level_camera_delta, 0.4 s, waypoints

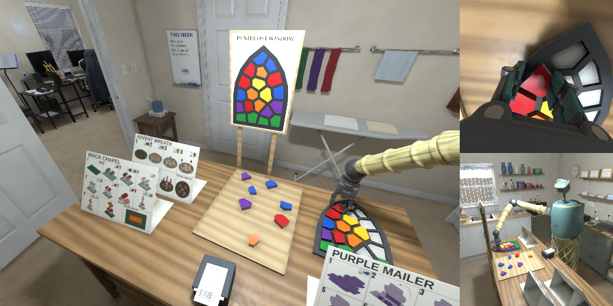R 538 729 632, -1 100 0, 82 0 -57, 51. Base. Head 0 33. Camera 1626, 0 55 83, 100 0 0

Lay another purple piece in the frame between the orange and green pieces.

R500500500500500500515 B500500500 E501500
